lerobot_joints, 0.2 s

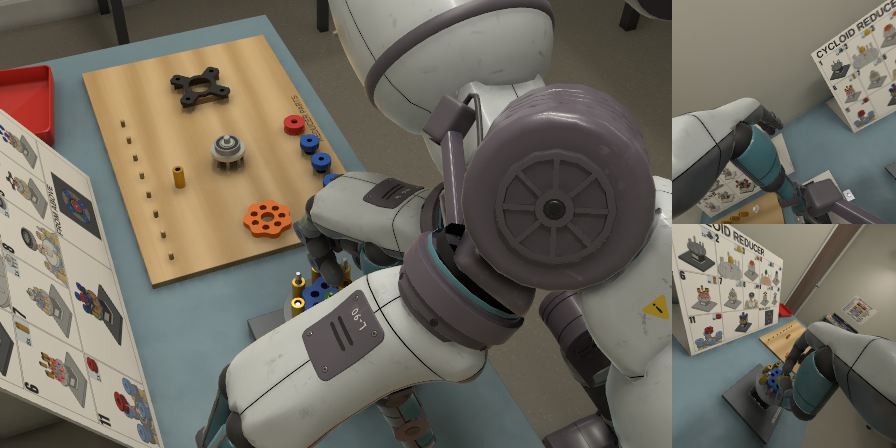R joints 155 3 -112 105 102 -110 162, 622 67 940, 5 -17 -98, 32 -93 18, 0, tips 24 44 133, 28 71 135, 9 55 79. L joints 112 56 -48 115 65 -97 47, 734 276 1047, 0 0 -100, -100 0 0, 119, tips 22 14 152, 30 -130 154, 6 -130 154. Torso joints 283. Camera 824 529 1538, -27 -65 -72, -93 37 1
{"right_j1.pos": 155.3, "right_j2.pos": 2.7, "right_j3.pos": -112.5, "right_j4.pos": 104.6, "right_j5.pos": 101.6, "right_j6.pos": -109.9, "right_j7.pos": 161.7, "right_grip.pos": 0, "right_thumb_x.pos": 24.0, "right_thumb_y.pos": 43.6, "right_thumb_z.pos": 133.0, "right_index_x.pos": 27.5, "right_index_y.pos": 71.4, "right_index_z.pos": 135.0, "right_middle_x.pos": 8.8, "right_middle_y.pos": 55.2, "right_middle_z.pos": 79.4, "left_j1.pos": 111.6, "left_j2.pos": 56.4, "left_j3.pos": -47.9, "left_j4.pos": 114.8, "left_j5.pos": 65.0, "left_j6.pos": -97.1, "left_j7.pos": 46.7, "left_grip.pos": 100, "left_thumb_x.pos": 21.6, "left_thumb_y.pos": 13.6, "left_thumb_z.pos": 151.9, "left_index_x.pos": 29.9, "left_index_y.pos": -129.6, "left_index_z.pos": 153.6, "left_middle_x.pos": 5.8, "left_middle_y.pos": -130.1, "left_middle_z.pos": 154.5, "t1.pos": 283.2}

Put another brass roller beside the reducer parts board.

{"right_j1.pos": 155.9, "right_j2.pos": 4.0, "right_j3.pos": -113.0, "right_j4.pos": 106.8, "right_j5.pos": 99.6, "right_j6.pos": -108.6, "right_j7.pos": 159.6, "right_grip.pos": 0, "right_thumb_x.pos": 24.9, "right_thumb_y.pos": 49.0, "right_thumb_z.pos": 130.7, "right_index_x.pos": 27.7, "right_index_y.pos": 67.8, "right_index_z.pos": 133.3, "right_middle_x.pos": 8.8, "right_middle_y.pos": 55.3, "right_middle_z.pos": 79.3, "left_j1.pos": 111.6, "left_j2.pos": 56.4, "left_j3.pos": -47.9, "left_j4.pos": 114.9, "left_j5.pos": 64.9, "left_j6.pos": -97.1, "left_j7.pos": 46.8, "left_grip.pos": 100, "left_thumb_x.pos": 21.6, "left_thumb_y.pos": 13.6, "left_thumb_z.pos": 151.9, "left_index_x.pos": 29.9, "left_index_y.pos": -129.6, "left_index_z.pos": 153.6, "left_middle_x.pos": 5.8, "left_middle_y.pos": -130.1, "left_middle_z.pos": 154.5, "t1.pos": 284.1}
